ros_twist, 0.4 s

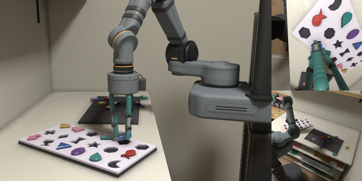R 354 243 871, 0 0 -100, 30 95 -1, 37. Base. Camera 73 1086 1197, 27 -94 -20, -96 -28 0

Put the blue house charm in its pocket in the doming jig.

twist: {linear: {x: 0.000, y: 0.000, z: -0.028}, angular: {x: 0.01, y: -0.02, z: 0.07}}
gripper: {position: 0.028}
cmd_vel: {linear: {x: 0.000, y: 0.000}, angular: {z: 0.000}}
